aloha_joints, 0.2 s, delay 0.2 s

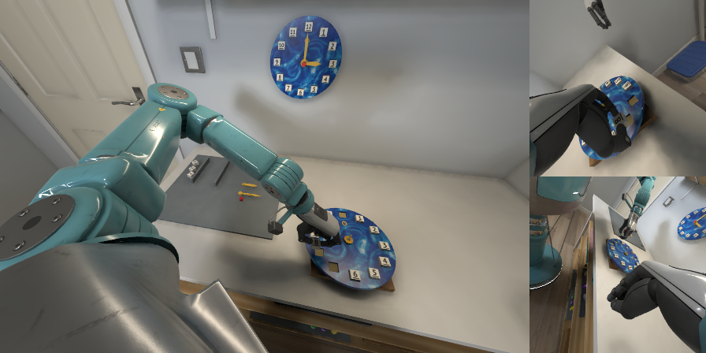R joints 88 58 -73 91 116 -78 -60, 502 -261 142, 0 0 -100, 0 100 0, 0, tips 11 43 121, 22 48 125, 3 51 126. L joints 111 57 -119 132 59 -39 35, 411 141 66, -1 0 -100, -60 80 1, 8, tips 18 -30 107, 18 -62 108, 6 -44 63. Torso joints 240. Base. Head 47 41. Camera 154 61 502, 52 55 -66, 73 -68 0
[1.931, 0.999, -2.075, 2.312, 1.037, -0.676, 0.608, 0.09, 0.018, -0.030, 0.107, 0.018, -0.062, 0.108, 0.006, -0.044, 0.063, 1.543, 1.019, -1.269, 1.581, 2.018, -1.359, -1.055, 0.00, 0.011, 0.043, 0.121, 0.022, 0.048, 0.125, 0.003, 0.051, 0.126, 0.240, 0.000, 0.000, 0.000, 0.819, 0.715]

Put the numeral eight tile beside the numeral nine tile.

[1.877, 0.931, -2.068, 2.264, 0.957, -0.660, 0.675, 0.00, 0.018, -0.036, 0.103, 0.019, -0.054, 0.104, 0.006, -0.044, 0.063, 1.543, 1.020, -1.268, 1.582, 2.019, -1.359, -1.055, 0.00, 0.010, 0.042, 0.121, 0.022, 0.047, 0.125, 0.003, 0.050, 0.126, 0.240, 0.000, 0.000, 0.000, 0.818, 0.715]
